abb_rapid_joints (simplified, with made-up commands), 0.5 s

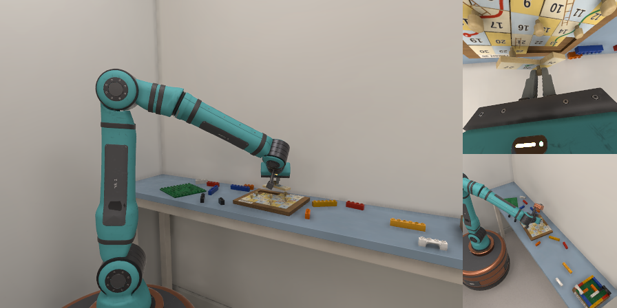R joints 56 -2 119 59 60 -103, 526 -395 82, 75 22 -63, -28 96 -1, 11. Camera -596 -708 373, 90 41 -15, 42 -91 0
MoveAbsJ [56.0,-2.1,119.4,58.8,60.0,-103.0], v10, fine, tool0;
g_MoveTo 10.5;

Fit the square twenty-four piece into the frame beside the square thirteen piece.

MoveAbsJ [52.3,1.5,117.0,55.2,71.2,-111.9], v150, fine, tool0;
g_MoveTo 0.0;
